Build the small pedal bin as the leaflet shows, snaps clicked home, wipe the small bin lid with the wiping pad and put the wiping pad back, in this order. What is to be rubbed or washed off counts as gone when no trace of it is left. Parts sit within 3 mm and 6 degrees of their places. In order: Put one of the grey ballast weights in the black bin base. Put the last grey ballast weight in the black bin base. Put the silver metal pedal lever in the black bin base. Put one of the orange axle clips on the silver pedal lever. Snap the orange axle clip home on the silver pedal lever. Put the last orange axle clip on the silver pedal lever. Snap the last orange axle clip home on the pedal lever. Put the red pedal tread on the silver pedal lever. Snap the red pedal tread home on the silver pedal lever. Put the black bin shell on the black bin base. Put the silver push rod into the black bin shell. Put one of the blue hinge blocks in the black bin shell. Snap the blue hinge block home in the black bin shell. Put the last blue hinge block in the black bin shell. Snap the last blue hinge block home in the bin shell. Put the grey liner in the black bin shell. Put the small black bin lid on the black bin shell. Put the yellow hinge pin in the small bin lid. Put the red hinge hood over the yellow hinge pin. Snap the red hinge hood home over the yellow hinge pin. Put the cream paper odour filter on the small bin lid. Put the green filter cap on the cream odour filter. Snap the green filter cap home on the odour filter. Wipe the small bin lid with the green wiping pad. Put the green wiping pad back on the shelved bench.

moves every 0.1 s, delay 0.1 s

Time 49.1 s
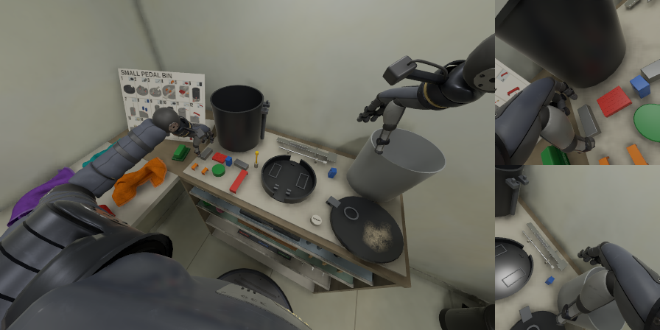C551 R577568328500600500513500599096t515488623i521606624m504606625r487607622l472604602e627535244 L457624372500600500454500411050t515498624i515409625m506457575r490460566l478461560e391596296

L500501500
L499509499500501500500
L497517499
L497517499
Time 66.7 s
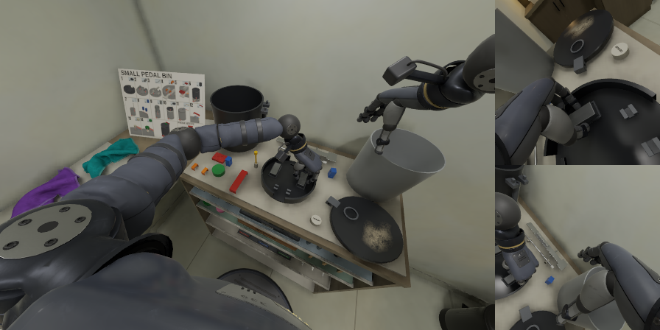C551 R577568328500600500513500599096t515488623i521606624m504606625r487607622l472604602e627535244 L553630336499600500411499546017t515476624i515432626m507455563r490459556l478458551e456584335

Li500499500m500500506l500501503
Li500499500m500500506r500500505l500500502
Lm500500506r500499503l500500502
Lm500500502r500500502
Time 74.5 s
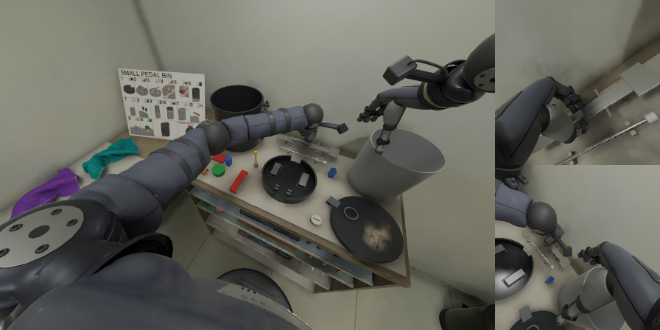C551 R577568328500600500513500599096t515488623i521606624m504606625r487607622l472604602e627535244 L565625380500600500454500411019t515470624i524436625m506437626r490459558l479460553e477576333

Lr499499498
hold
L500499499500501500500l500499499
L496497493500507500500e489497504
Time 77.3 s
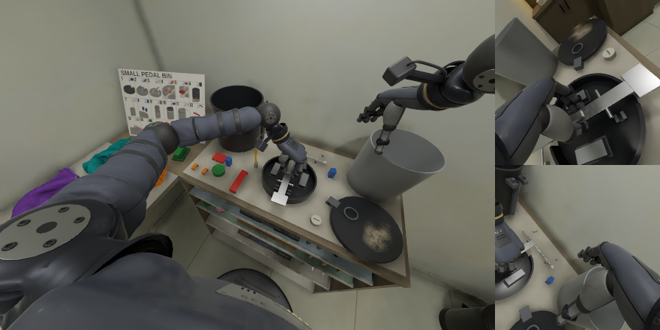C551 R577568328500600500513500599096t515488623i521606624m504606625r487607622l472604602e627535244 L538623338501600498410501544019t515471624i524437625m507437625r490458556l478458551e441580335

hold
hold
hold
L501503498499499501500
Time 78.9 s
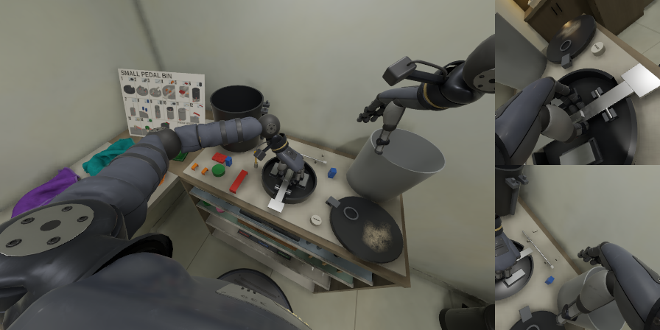C551 R577568328500600500513500599096t515488623i521606624m504606625r487607622l472604602e627535244 L538631336500600498412501547020t515472625i524437625m506437625r490457556l478458551e441583334

Lt500503500i500497500m500497500
Lt500504500i500496500m500496500
Lt500506500i500493500m500493500r500500503l500502504
Lr500501503l500501503
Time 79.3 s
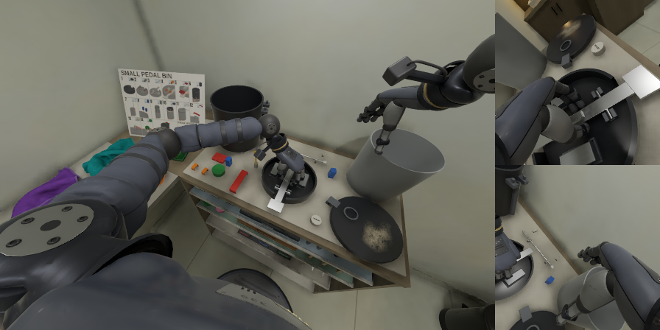C551 R577568328500600500513500599096t515488623i521606624m504606625r487607622l472604602e627535244 L538631336500600498412501547027t515476625i524433625m506433626r490458556l478458551e441583334

Lt500502500m500494500r500501507l501502506
Ll501500503
Lm500494500l500500503
Lr500500502l500500502
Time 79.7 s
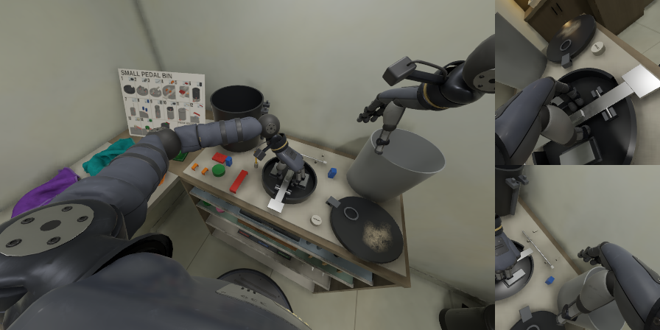C551 R577568328500600500513500599096t515488623i521606624m504606625r487607622l472604602e627535244 L538631336500600498412501547034t515479625i524428625m506431625r490460563l479460557e442583334

Lm500494501r500500502
Lm500493501r500500502
L501499499m500493502r500500502l501500501
L501492499
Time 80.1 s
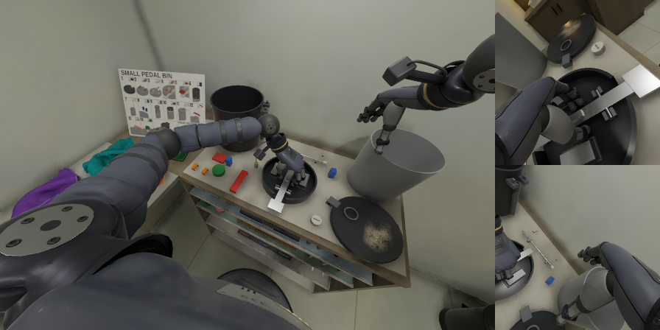C551 R577568328500600500513500599096t515488623i521606624m504606625r487607622l472604602e627535244 L538631336500600498412501547035t515479625i524428625m506429624r490460565l478460558e441583334

L501485499m500493502
L501483499m500496501l500501501
L500485500m500503499
L499491500m500505499
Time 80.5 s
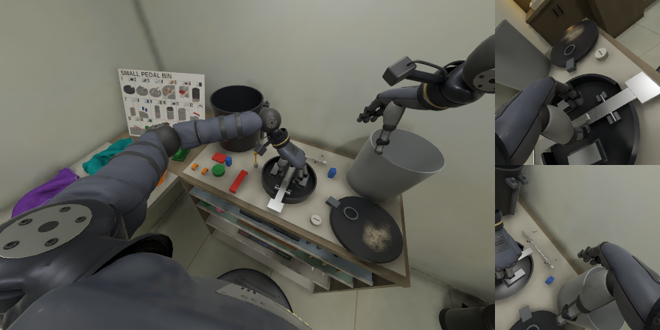C551 R577568328500600500513500599096t515488623i521606624m504606625r487607622l472604602e627535244 L538625336500600498412501547038t515479625i524428625m506423626r490460566l479461560e441581335

hold
L500500500
hold
hold
Lt500504500i499495501m500504498
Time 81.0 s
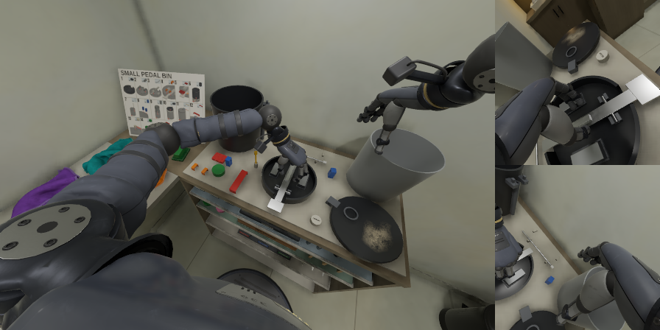C551 R577568328500600500513500599096t515488623i521606624m504606625r487607622l472604602e627535244 L538623336500600498412501547036t515479625i524428625m506427625r490460566l479461560e441580335

Lt500514501i497484502m499517487
Lt500525500i496473500m499525471
Lt500529498i494473497m500524456
Lt500522497i494482496m501513466
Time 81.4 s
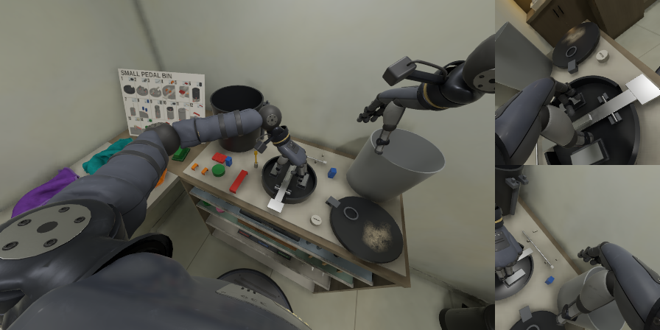C551 R577568328500600500513500599096t515488623i521606624m504606625r487607622l472604602e627535244 L538623336500600498412501547052t515496626i521407627m505449605r490460566l479461560e441580335

hold
Lm501501494
Lm500500495
hold
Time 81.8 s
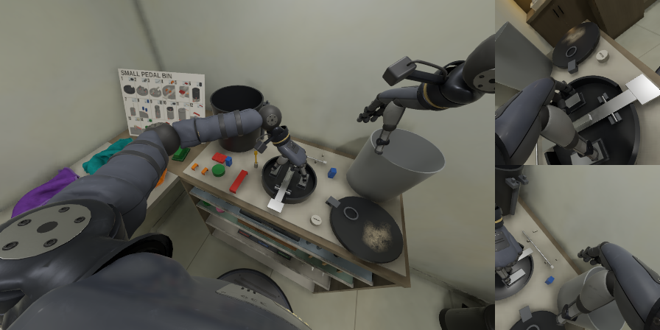C551 R577568328500600500513500599096t515488623i521606624m504606625r487607622l472604602e627535244 L538623336500600498412501547071t515513623i515395623m506457578r490460566l479461560e441580335

hold
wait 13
L498499500500499500500t501499501i500501501
L489497501500494500500t501491502i500516502
L479495503500488500500t500488502i500518502
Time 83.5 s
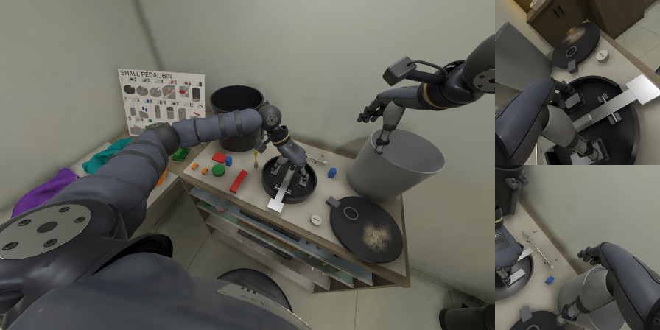C551 R577568328500600500513500599096t515488623i521606624m504606625r487607622l472604602e627535244 L538623336500600498411501546072t515513623i515395623m506457574r490460566l479461560e441580335

L472494504500484500500t500487501e464491495
L469493505500482500500t500490500i500510500
L468494505500482501500t500494500i500511500
L468495504500482501500i500511500
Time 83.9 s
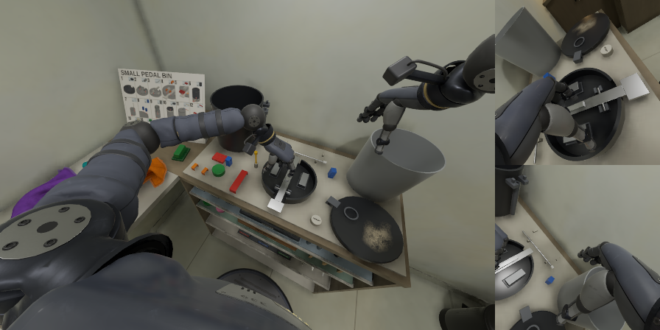C551 R577568328500600500513500599096t515488623i521606624m504606625r487607622l472604602e627535244 L527620338500600498403501525049t515499626i515413626m506457574r490460566l479461560e426577333

L468496504500482500500t500498498i500504500
L468497505500482500500t500492499i500504500
L468497505500482501500t500490500
L468498505500482501500t500489500
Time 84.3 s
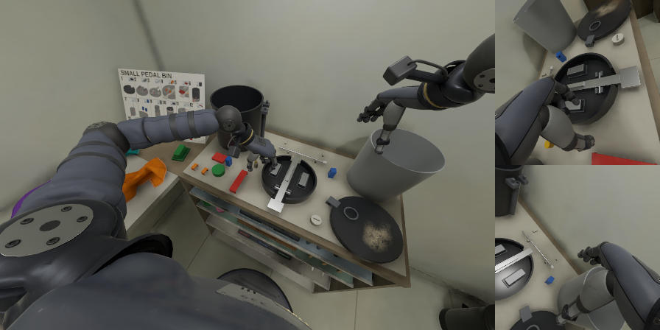C551 R577568328500600500513500599096t515488623i521606624m504606625r487607622l472604602e627535244 L512619340501600498400501497039t515494625i515422626m506457574r490460566l479461560e410574327

L469499505500482500500t500498500i500504499
L468500504500482500500t500493499i501510498m500500498r500500498l500499498
L468500504500482501500t500496500i499500500m500499500r500500499l501500500
L468500505501482501500t500494500i500503500
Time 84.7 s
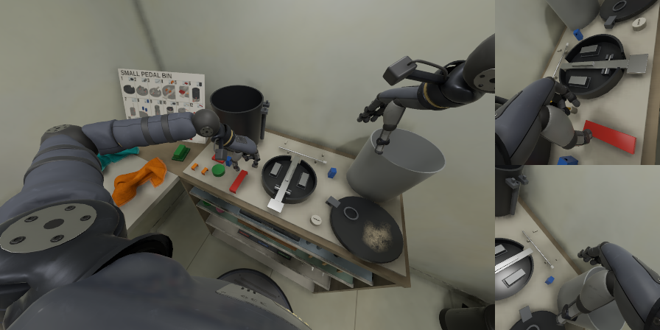C551 R577568328500600500513500599096t515488623i521606624m504606625r487607622l472604602e627535244 L498618342501600498405500469028t515485624i516428625m506457574r490460566l478461560e397569318

L468500505501482501500t499499500i499495501r500500501l500500501
L468500505500482501500m500500501
L468501505500482500500
L468501504500482500500
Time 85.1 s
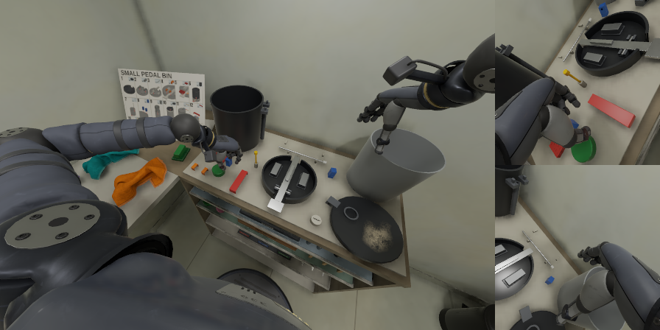C551 R577568328500600500513500599096t515488623i521606624m504606625r487607622l472604602e627535244 L484618345500600499417500444024t515481624i515427625m506456574r490460566l479461560e387564308

L467501504500482501500
L468501505500482501500
L469502505500482500500
L470504505500483500500
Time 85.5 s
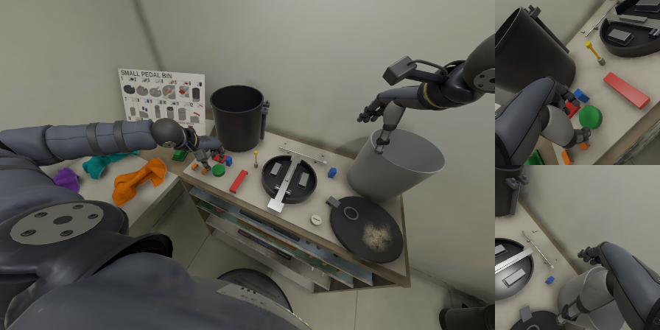C551 R577568328500600500513500599096t515488623i521606624m504606625r487607622l472604602e627535244 L469619347500600499436500423025t515481624i515426625m506456574r490460566l478461560e379557299

L476511503500487501500
L485517502500492501500
L493513501
L498504500500499500500
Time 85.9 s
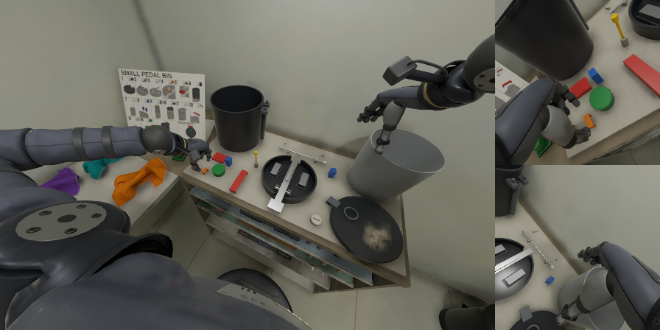C551 R577568328500600500513500599096t515488623i521606624m504606625r487607622l472604602e627535244 L459623349500600499453499412025t515481624i515426625m506456574r490460566l478461560e377553294

hold
hold
L500510500501500501500
L500520501
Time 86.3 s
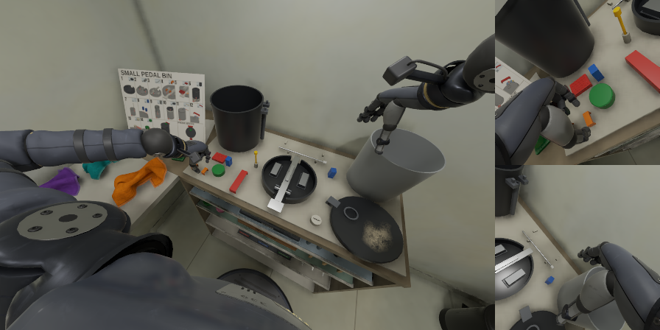C551 R577568328500600500513500599096t515488623i521606624m504606625r487607622l472604602e627535244 L458624348500600499454500411025t515481624i515426625m506456574r490460566l478461560e377553293

L500519501
L500513500
L500506500
hold
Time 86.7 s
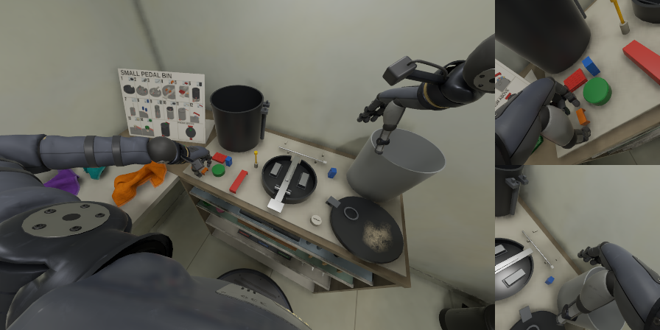C551 R577568328500600500513500599096t515488623i521606624m504606625r487607622l472604602e627535244 L458632349499600500454500411025t515481624i515426625m506456574r490460566l478461560e378555295

L500500499
Lt500496500i500504500
Lt500495500i500505500
Li500505500
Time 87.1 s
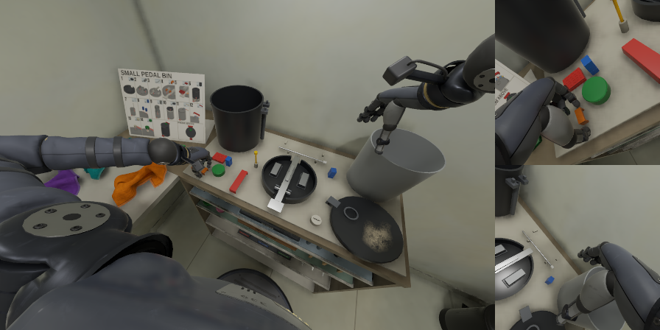C551 R577568328500600500513500599096t515488623i521606624m504606625r487607622l472604602e627535244 L458632349499600500454500411023t515480624i515427626m506456574r490460566l478461560e378556295

Lt500496500i500505500
Lt500496500i500505500
Li500505500
Lt500496500i500506500
